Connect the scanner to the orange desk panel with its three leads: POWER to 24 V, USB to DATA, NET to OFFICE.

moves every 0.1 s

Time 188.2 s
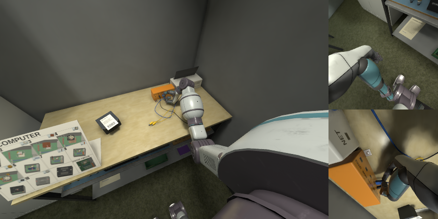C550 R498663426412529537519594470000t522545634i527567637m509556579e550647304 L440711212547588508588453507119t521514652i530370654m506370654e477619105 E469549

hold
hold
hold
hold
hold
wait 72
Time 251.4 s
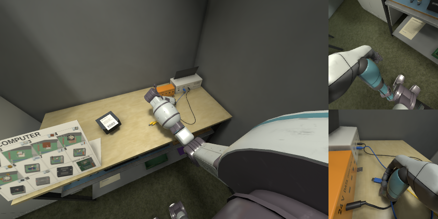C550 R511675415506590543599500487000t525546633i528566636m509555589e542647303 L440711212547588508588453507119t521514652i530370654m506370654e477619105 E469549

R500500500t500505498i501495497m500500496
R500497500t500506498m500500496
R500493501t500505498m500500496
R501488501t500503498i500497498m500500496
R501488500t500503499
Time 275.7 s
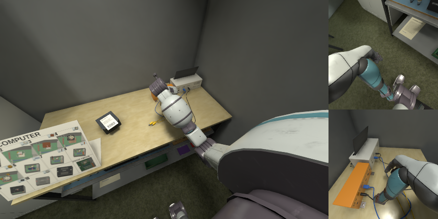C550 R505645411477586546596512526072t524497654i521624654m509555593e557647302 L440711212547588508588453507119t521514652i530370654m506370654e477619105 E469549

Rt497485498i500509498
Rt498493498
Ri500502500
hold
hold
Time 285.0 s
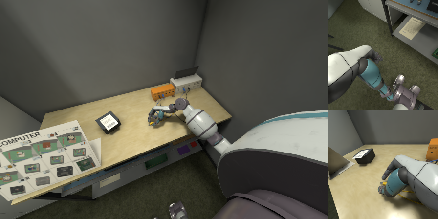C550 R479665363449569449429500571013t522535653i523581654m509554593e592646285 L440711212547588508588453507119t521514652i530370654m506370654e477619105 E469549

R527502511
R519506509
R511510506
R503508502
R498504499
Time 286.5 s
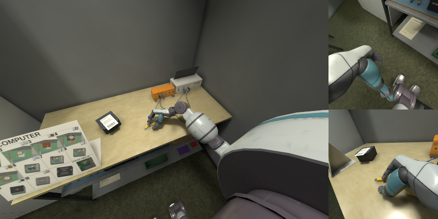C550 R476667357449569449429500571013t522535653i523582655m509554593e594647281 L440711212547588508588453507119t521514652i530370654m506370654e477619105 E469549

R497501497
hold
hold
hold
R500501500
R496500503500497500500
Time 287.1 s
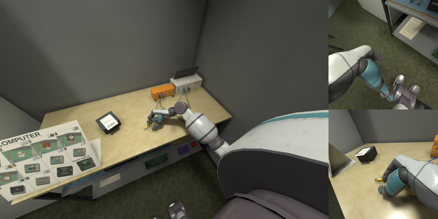C550 R476667357449569449429500571013t522535653i523581655m509554593e593647281 L440711212547588508588453507119t521514652i530370654m506370654e477619105 E469549

R490498508500492500500
R485498511500489500500
R484503510500490500500
R488509504500493500500
R493510499
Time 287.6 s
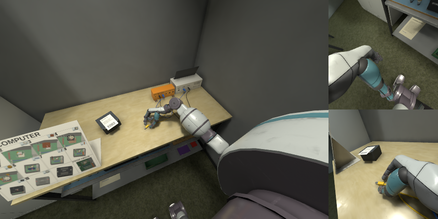C550 R470669359457569442420500560013t522535653i523582655m509554593e587646291 L440711212547588508588453507119t521514652i530370654m506370654e478619105 E469549

R497507497
R499504498
hold
hold
R500504499t498500501
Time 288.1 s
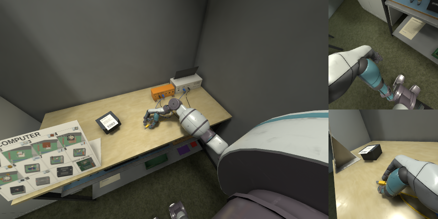C550 R469670359457569442420500559013t523535653i523582655m509554593e586646291 L440711212547588508588453507119t521514652i530370654m506370654e477619105 E469549

R499505499
hold
R499505499t496499500
hold
Rt495499500i500500499
Rt494499500
R500502499500501500500
R501498501500503500500t493499499
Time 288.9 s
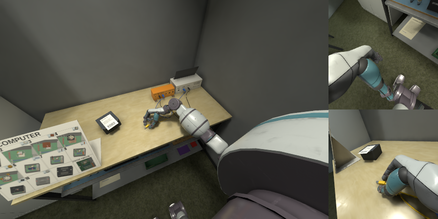C550 R469670359457569442420500560012t523535654i523581654m509554593e586646292 L440711212547588508588453507119t521514652i530370654m506370654e477619105 E469549

R502498502501504500500
R504501504501504500500
R503504503t496499500i500500501
R502504502500502500500
hold
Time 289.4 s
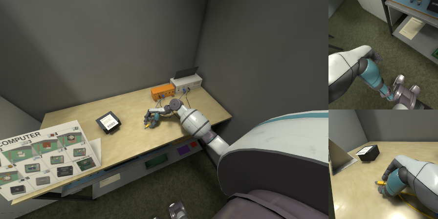C550 R470670361454569444423501564013t522535653i523582655m509554593e587647290 L440711212547588508588453507119t521514652i530370654m506370654e477619105 E469549

hold
Rt498502500i500496500
Rt499504500i500494500
Ri501494500
Rt499505500i501493500
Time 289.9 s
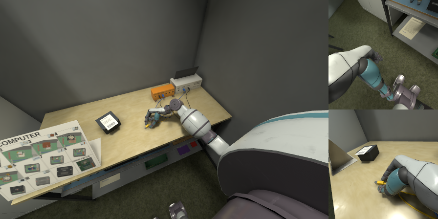C550 R470670361454569444423501564008t523536654i524576655m509554593e587646290 L440711212547588508588453507119t521514652i530370654m506370654e477619105 E469549

Rt498506500i501494500
Ri501494500
Rt498506500i501493500
Rt498507499i501494500
Rt498504499i500496499
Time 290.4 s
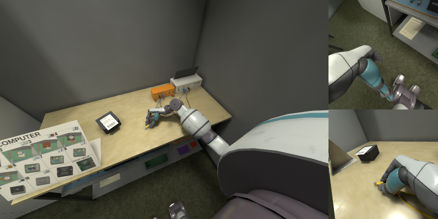C550 R470670361454569444423501564001t524540654i525569656m509554593e587647290 L440711212547588508588453507119t521514652i530370654m506370654e477619105 E469549

Rt498508497i501493497m500500498
Rt499513495i502489495m500499496
Rt499515495i502489495
Rm500500496
Rm500500496
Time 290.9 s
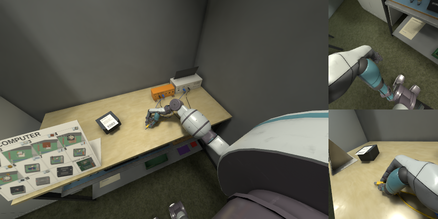C550 R470670361454569444423500564000t524541653i525568655m509554588e587647290 L440711212547588508588453507119t521514652i530370654m506370654e477619105 E469549

R500500500m500500496
R500496501
R501492501m500500496
R502487502t500509498i502491497m500500496e500499502
R503482503t500506499i501494498e501498504
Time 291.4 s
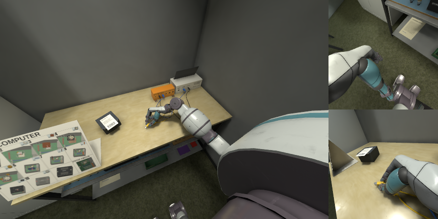C550 R471667361454569445423500564000t522542653i525569655m509554582e587646290 L440711212547588508588453507119t521514652i530370654m506370654e477619105 E469549

R504475504m500501498e502496507
R503476504
R502487502m500501500
R500497500
hold
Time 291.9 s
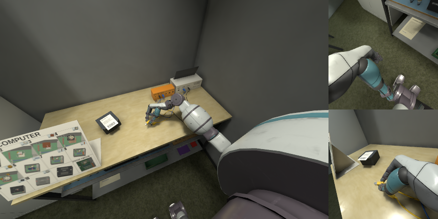C550 R472660362454570445423500564001t522541654i525569655m509555581e588645293 L440711212547588508588453507119t521514652i530370654m506370654e477619105 E469549

hold
R504498503497503501500
R510497507493506501500
R518497514489510501500
R524499520486512501500
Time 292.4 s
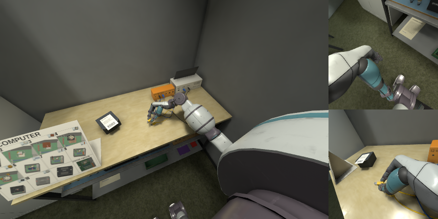C550 R476658366448563442430506571001t522541654i525569655m509555581e590645292 L440711212547588508588453507119t521514652i530370654m506370654e477619105 E469549

R525500523485513502500t501507498
R522501523485513502500
R519500522485513502500t502508498i501492498
R518500521485513501500t501507498i501493498
R518500522485514501500
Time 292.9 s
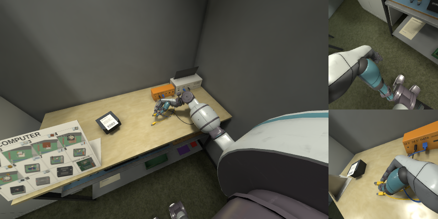C550 R485657376434547441445523580000t523542653i524569656m509555581e592644291 L440711212547588508588453507119t521514652i530370654m506370654e477619105 E469549

R517500522486514501500
R516500521486513501500
R516499520485513501500
R515499520485513501500
R515500520485513501500i501492497
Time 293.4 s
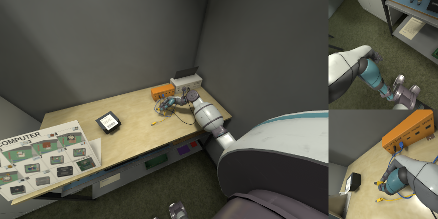C550 R494656388419529449465545582000t523542653i524569655m509555581e593644291 L440711212547588508588453507119t521514652i530370654m506370654e477619105 E469549

R515500520486513502500i501493498m500500499
R515500519486514502500t501507498i501492497e499502498
R515500518485514501500i501493498e499502498
R514500517485513501500i501492497
R514499517485513501500i501493498
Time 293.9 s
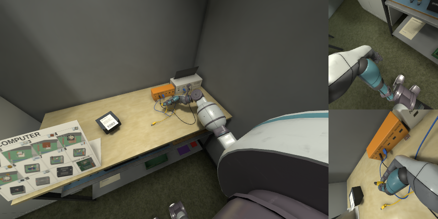C550 R501655398408515464481565574000t523542653i524569655m509555580e593644290 L440711212547588508588453507119t521514652i530370654m506370654e477619105 E469549

R514500517485513501500i501492498
R514500516485513501500
R513500516485513501500t501508498i501491497
R513500515485513501500t501510497i502489496m500501499
R513500515485513501500t501511497i502488496
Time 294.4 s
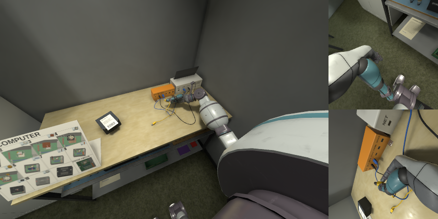C550 R507655407402506483495582557000t523542653i524569655m509556580e594643291 L440711212547588508588453507119t521514652i530370654m506370654e477619105 E469549

R513501515485513501500t501512497i502487496
R513501515486513500500t501514496i502486495m500500499
R513500514486513500500
R513500513485513501500
R513501513485513501500
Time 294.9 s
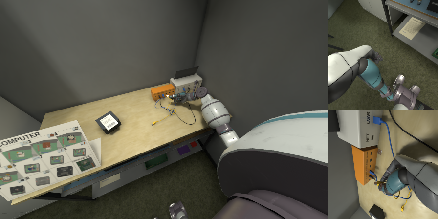C550 R513655414400503502503593537000t523542653i524569655m509556579e594643292 L440711212547588508588453507119t521514652i530370654m506370654e477619105 E469549

R513502513485513501500
R513503513485513500500
R513504513485513500500
R514504514485513501500
R515506515485513501500
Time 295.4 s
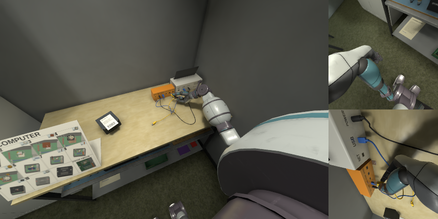C550 R521657423404505526507600507000t523542653i524569655m509556579e594642295 L440711212547588508588453507119t521514652i530370654m506370654e477619105 E469549

R517509516485513501500
R517512516485513501500
R512512513488511500500t499514496
R505509509491508500500
R501505505
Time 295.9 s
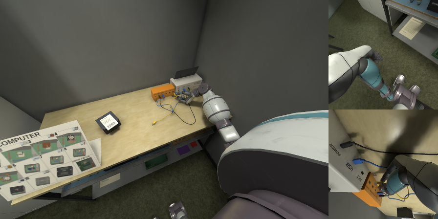C550 R527662430410510542505599486000t522542653i524569655m509556579e593640299 L440711212547588508588453507119t521514652i530370654m506370654e477619105 E469549

R500502502498502500500t500510498i502490497
Rt500507499i501493498
Rt500507498m500500501
Rt500508498i501492498
Rm500499502
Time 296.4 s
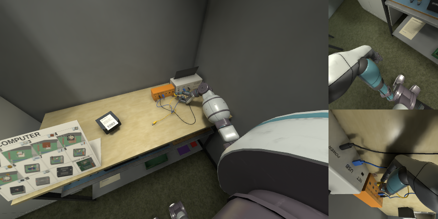C550 R527662430410511543505599485000t521542654i524570656m509556579e592640299 L440711212547588508588453507119t521514652i530370654m506370654e477619105 E469549

hold
R500501502
R498501505499500501500
R497502509
R496502510499500501500
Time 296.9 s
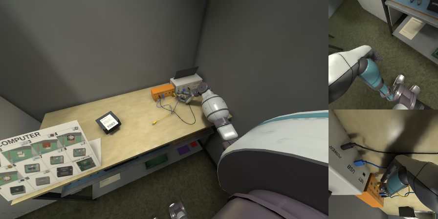C550 R526663433410510542504599484000t521542654i524570656m509555581e591640301 L440711212547588508588453507119t521514652i530370654m506370654e477619105 E469549

R497502508499500501500
R499501504
hold
hold
hold
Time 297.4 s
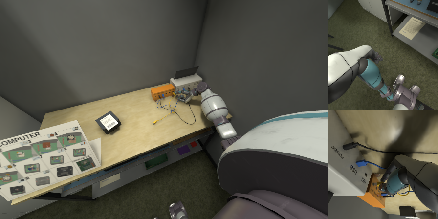C550 R526663434410510542503599483000t521542654i524570656m509555581e590639303 L440711212547588508588453507119t521514652i530370654m506370654e477619105 E469549

R499500502498500499500
R498501504497500499500
R498500504497500499500
R498502503
R499499503
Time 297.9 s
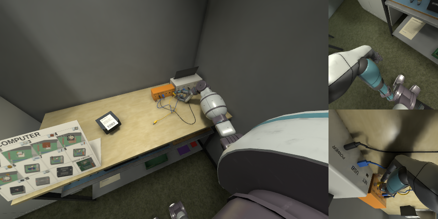C550 R525663436410512542504598480000t521542654i524570656m509555581e589638305 L440711212547588508588453507119t521514652i530370654m506370654e477619105 E469549

R499499503
R499499502
hold
Rt501509498i502490497
Rt501510497i502489496m500501499
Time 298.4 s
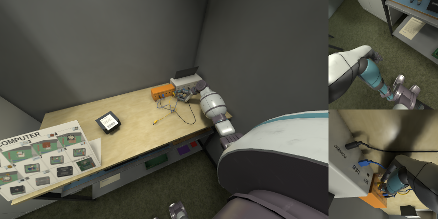C550 R525663436410512542504598480000t521542654i524570656m509555581e588638306 L440711212547588508588453507119t521514652i530370654m506370654e477619105 E469549

Rt501511497i502487496
R499501501t501513496i502485495
R499501502501499500500t501512497i502487496m500500499
R498501504t502513496i503485495
R498501504501499501500t502514496i503484495
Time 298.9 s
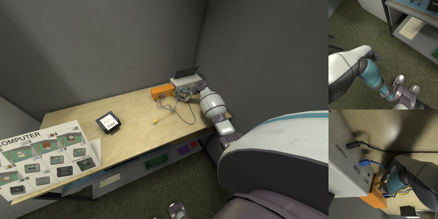C550 R525663437410512541504598480000t520543653i525570656m509556579e588638307 L440711212547588508588453507119t521514652i530370654m506370654e477619105 E469549

R497500504501500501500t502515496
Ri502483494
hold
R498500502
hold
hold
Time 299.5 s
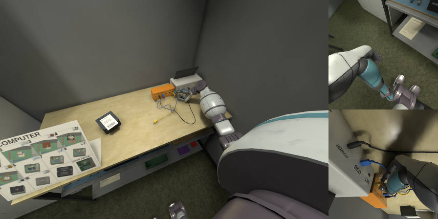C550 R524663437410511541503598481000t519544653i524570656m509556579e588638307 L440711212547588508588453507119t521514652i530370654m506370654e477619105 E469549

R498501503501500500500
R497501504
hold
hold
hold
R497500503501501500500
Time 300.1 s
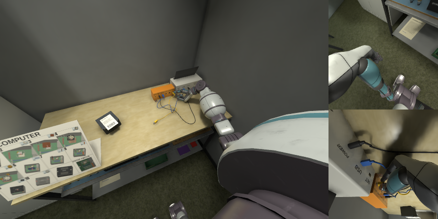C550 R524663438410511541503598482000t519544653i524570656m509556579e587638307 L440711212547588508588453507119t521514652i530370654m506370654e477619105 E469549

R497500504
hold
hold
hold
R496500504500501500500
R495500504500502500500
